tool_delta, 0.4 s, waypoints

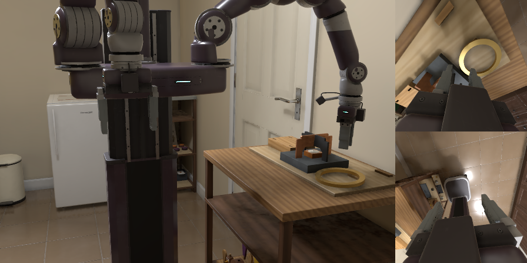R -148 175 809, 0 100 0, -95 0 -32, 94. L 466 313 1173, -2 100 0, -53 -1 -85, 42. Base. Camera 426, 0 23 97, 100 0 0

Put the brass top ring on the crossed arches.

R500499500 L509501585501501505500
